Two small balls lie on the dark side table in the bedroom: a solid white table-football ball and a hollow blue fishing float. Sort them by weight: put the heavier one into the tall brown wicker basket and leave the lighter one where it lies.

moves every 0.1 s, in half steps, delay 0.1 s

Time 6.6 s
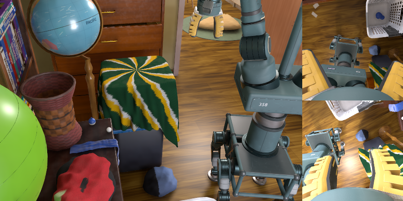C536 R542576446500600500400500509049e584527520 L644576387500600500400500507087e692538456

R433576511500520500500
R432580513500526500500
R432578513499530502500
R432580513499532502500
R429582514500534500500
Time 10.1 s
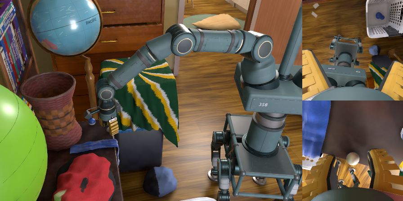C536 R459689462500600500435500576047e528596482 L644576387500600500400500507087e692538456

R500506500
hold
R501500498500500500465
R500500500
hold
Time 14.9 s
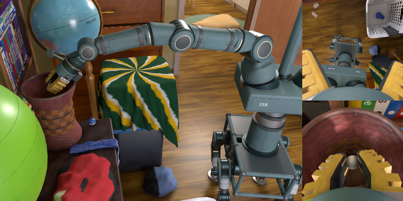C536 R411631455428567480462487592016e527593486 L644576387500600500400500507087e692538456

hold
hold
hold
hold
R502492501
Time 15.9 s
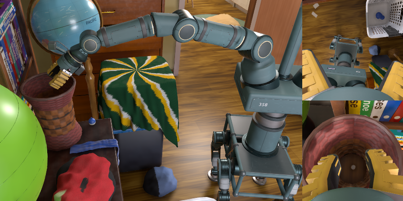C536 R415623456428567480462487592041e530584487 L644576387500600500400500507087e692538456

R562432519500500500540
R562434519501500498540
R550448515501500498540
R536466511500500500521
R522480507
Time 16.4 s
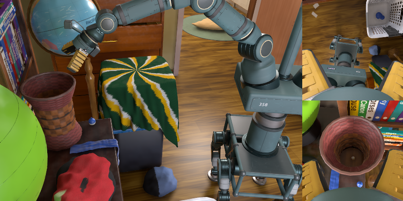C536 R429607460428567480462487592082e544558491 L644576387500600500400500507087e692538456

hold
hold
hold
hold
hold
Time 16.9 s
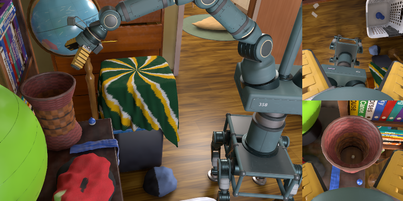C536 R431605461428567480462487592087e546554492 L644576387500600500400500507087e692538456

hold
R500500500
hold
hold
hold
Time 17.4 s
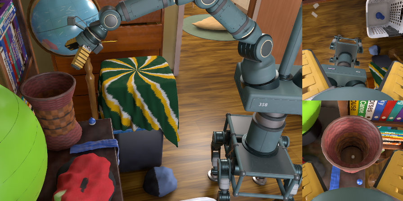C536 R431605461428567480462487592087e546554492 L644576387500600500400500507087e692538456

hold
hold
hold
hold
hold
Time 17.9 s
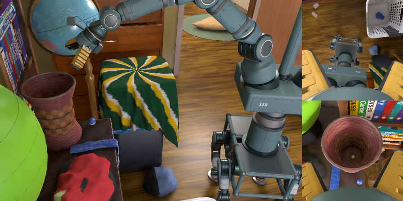C536 R431605461428567480462487592087e546554492 L644576387500600500400500507087e692538456

done
